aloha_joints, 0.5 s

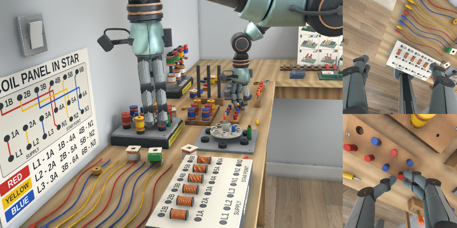R joints -31 50 79 57 -53 68, 224 -556 833, 0 0 -100, 19 -98 0, 15, tips 0 -17 145, 12 15 146, -12 15 147. L joints 39 -14 69 -11 -109 95, 599 128 1081, 0 0 -100, 0 -100 0, 126, tips 0 75 145, 12 -74 147, -12 -74 147. Torso joints 915. Base. Camera 639 792 1288, -10 -94 -32, -99 13 -5
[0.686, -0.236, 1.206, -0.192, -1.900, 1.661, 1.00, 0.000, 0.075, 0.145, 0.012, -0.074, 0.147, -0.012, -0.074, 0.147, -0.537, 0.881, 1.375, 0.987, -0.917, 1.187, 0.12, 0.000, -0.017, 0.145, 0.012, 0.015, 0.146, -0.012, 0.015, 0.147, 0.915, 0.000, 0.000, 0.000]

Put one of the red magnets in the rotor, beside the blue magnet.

[0.686, -0.236, 1.206, -0.192, -1.901, 1.661, 1.00, 0.000, 0.075, 0.145, 0.012, -0.074, 0.147, -0.012, -0.074, 0.147, -0.537, 0.881, 1.375, 0.987, -0.917, 1.187, 0.03, 0.000, -0.014, 0.145, 0.012, 0.012, 0.146, -0.012, 0.005, 0.147, 0.915, 0.000, 0.000, 0.000]
